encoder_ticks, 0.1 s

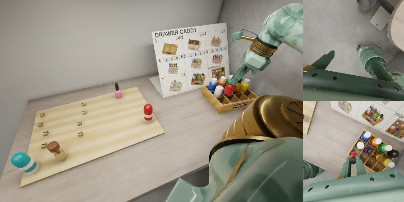R joints 110 134 -80 111 137 -116 8, 195 -615 984, 25 4 -97, 15 -99 0, 15. L joints 148 75 -121 134 144 -113 83, 362 318 997, 0 1 -100, -18 -98 -1, 110. Torso joints 245. Base. Head -52 42. Camera 158 -65 1285, 46 -58 -67, -78 -62 0
3304,3567,1141,3310,3604,724,2144,15,3729,2907,666,3571,3681,760,2987,110,245,0,0,2048,1462,2526

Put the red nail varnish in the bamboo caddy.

3352,3579,1076,3320,3550,747,2125,1,3731,2907,666,3571,3682,759,2987,110,244,0,0,2048,1462,2526
